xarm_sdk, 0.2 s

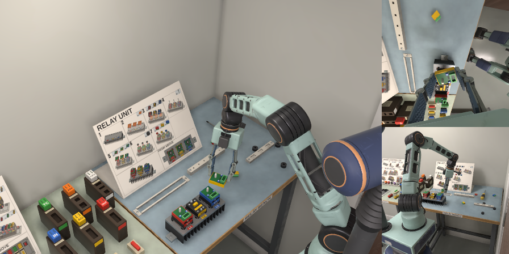R 494 34 151, -12 22 -97, -88 -47 0, 57. Base. Camera -337 883 1382, 58 -49 -65, -62 -78 4
arm.set_servo_cartesian([494.0, 33.6, 150.6, -180.0, 14.5, -61.8])
arm.set_gripper_position(351)
base.move(0.0, 0.0, 0.0)

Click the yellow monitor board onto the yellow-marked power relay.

arm.set_servo_cartesian([484.4, 84.9, 159.2, -179.9, 14.9, -72.7])
arm.set_gripper_position(289)
